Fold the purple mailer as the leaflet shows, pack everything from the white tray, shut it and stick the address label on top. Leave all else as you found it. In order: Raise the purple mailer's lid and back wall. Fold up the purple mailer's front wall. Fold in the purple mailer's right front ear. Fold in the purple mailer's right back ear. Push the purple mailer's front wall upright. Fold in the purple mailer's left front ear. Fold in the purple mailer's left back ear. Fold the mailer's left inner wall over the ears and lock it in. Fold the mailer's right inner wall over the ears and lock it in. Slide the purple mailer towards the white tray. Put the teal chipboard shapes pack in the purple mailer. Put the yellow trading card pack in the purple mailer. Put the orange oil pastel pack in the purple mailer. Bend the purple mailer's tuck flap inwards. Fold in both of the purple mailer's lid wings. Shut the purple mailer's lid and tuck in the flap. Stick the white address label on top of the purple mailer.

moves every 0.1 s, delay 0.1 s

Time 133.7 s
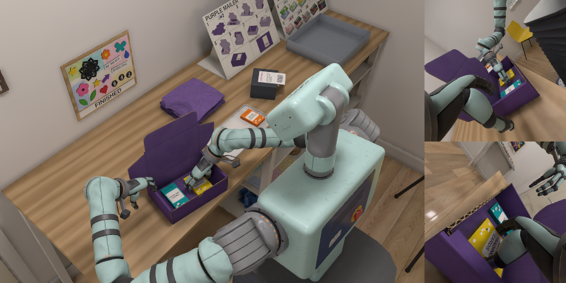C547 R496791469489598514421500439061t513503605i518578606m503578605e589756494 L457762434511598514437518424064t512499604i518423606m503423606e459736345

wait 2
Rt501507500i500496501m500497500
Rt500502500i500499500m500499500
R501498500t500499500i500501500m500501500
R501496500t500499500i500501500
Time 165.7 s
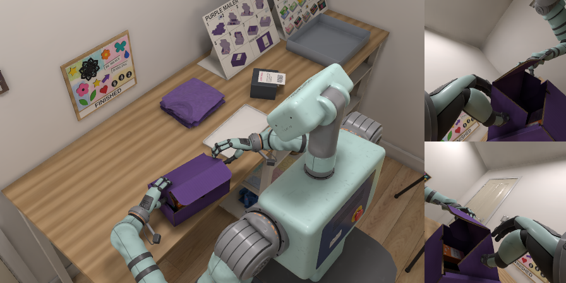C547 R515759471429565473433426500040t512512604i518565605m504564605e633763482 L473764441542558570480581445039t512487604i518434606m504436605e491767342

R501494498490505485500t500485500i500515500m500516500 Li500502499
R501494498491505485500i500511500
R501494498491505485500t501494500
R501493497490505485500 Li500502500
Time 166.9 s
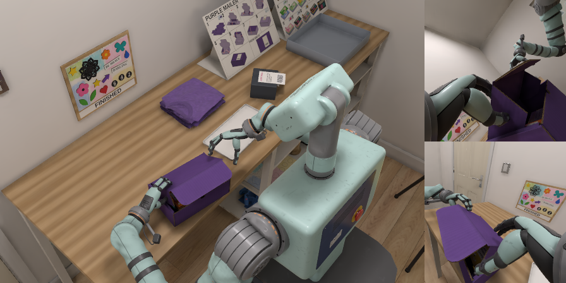C547 R517754468474584452408494538073t513496604i518582605m504582606e611757496 L473764441542558570480581445039t512487604i518433605m504436605e491767342

R502495497491504486500
R500495497491504486500
R495495493492504488500
R481497482497503494500e467496501
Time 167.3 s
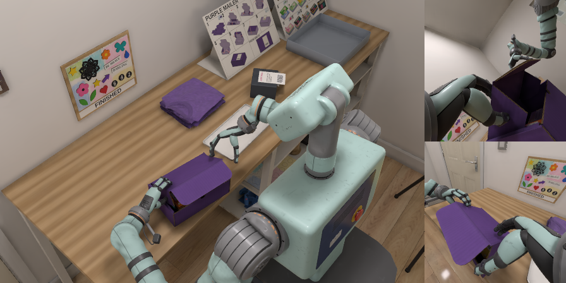C547 R518752467489581442412519544073t513496604i518582605m504582606e603749504 L473764441542558570480581445039t512487604i518433605m504436605e491767342

R467500471502501501500e456507488
R463505465505500505500e458512480
R468508466506500506500e466514476
R482505478
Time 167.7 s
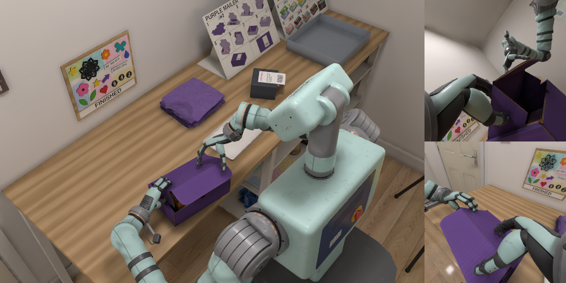C547 R504754454487582444413517545073t513496604i518582605m504582606e586753496 L473764441542558570480581445039t512487604i518433605m504436605e491767342

R496501492501500502500
hold
hold
L493487497495503498500
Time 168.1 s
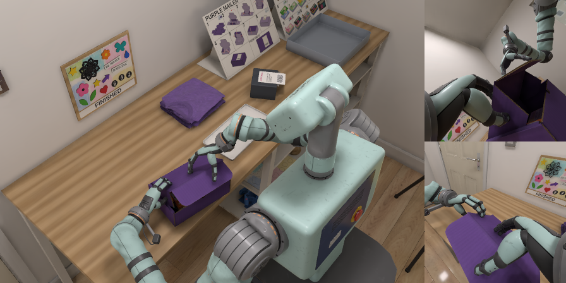C547 R501755451485583446412514546074t513496604i518582605m504583605e584754495 L473764441542558570480581445040t512488604i518435605m504436605e491767342

L484477497490505497500t500499500i500501500
L481483509490508503500t500503500i500497500m500497500
Rm499498500 L483494523492511510500t500509500i500491500m500491500
L484498529492512513500t500514500i500486500m500486500
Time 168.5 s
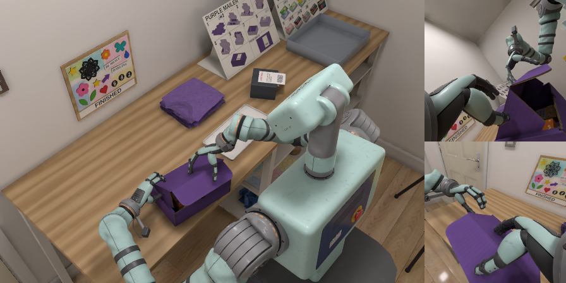C547 R501755451485583446412514546074t513496604i518582605m504583605e584754495 L466758443547566558473573438041t512488604i518434605m504435605e476758348

L485499530492512513500t500517500i500483500m500482500
L485499530493511513500t500517499i500486500m500482500
L485499529493511514500i500490499
L485499529493511514500i500494499
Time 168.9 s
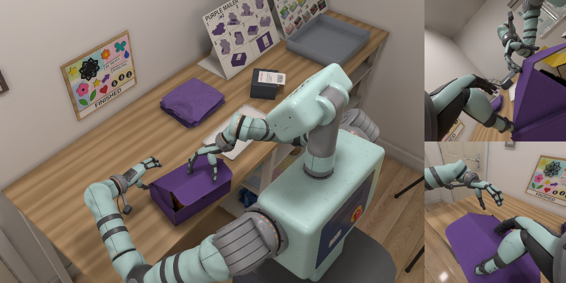C547 R501755451485583446412514546073t513496604i518582605m504583605e584754495 L459759456543581541449559438080t512507604i518415605m504415605e464746367

L488500529493511513500
L503506528491508512500
L520514527490504512500
L533520526490501512500
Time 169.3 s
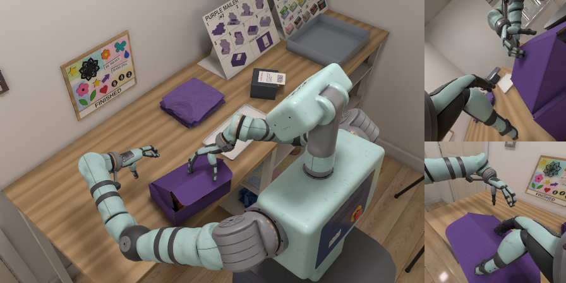C547 R501755451485583446412514546073t513496604i518582605m503583605e584754495 L456763468532592524431540440081t512510603i518412605m504411605e463737385

L539524525490500510500
R501499499 L538524521492500509500
Rm500497500 L533522515493500507500
L523519503496499504500
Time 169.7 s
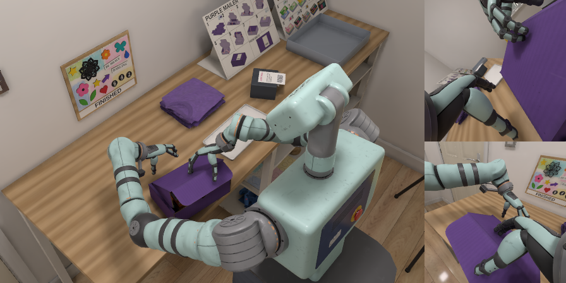C547 R501755451485583446412514546074t513496604i518582605m503583605e584754495 L471774478518598510425520437081t512510603i518412605m504411605e468739393

L513516493
L506509492
hold
hold
